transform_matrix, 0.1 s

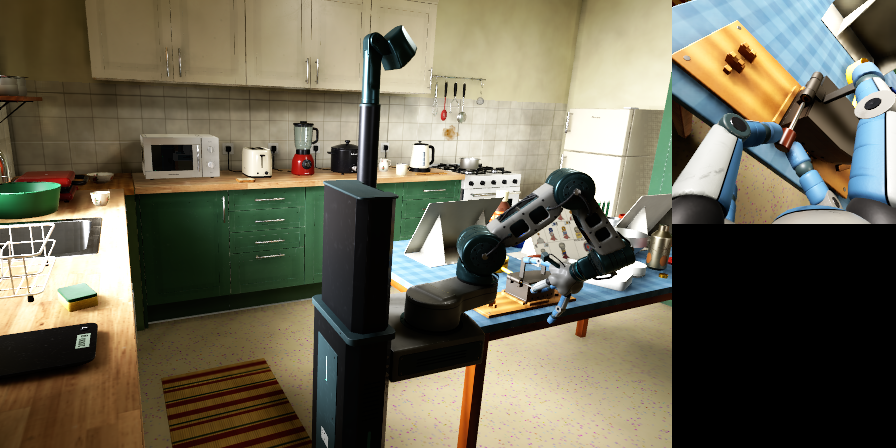R 554 131 88, -2 78 -63, 100 3 0, 12, tips 0 -16 156, 101 0 154, 0 16 156, -99 0 155. Base. Camera -586 -913 633, 37 90 -24, 93 -37 3
matrix: -0.018 1.000 -0.021 0.554 0.625 0.027 0.780 0.131 0.780 0.001 -0.625 0.088; gripper: 0.012; thumb: 0.000 -0.016 0.156; index: 0.101 0.000 0.154; middle: 0.000 0.016 0.156; ring: -0.099 0.000 0.155
base: 0.000 0.000 0.000

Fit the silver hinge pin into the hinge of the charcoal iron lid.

matrix: -0.006 1.000 -0.004 0.553 0.629 0.007 0.778 0.136 0.778 0.002 -0.629 0.088; gripper: 0.000; thumb: 0.000 -0.004 0.150; index: 0.097 0.000 0.156; middle: 0.000 -0.003 0.146; ring: -0.097 0.000 0.156
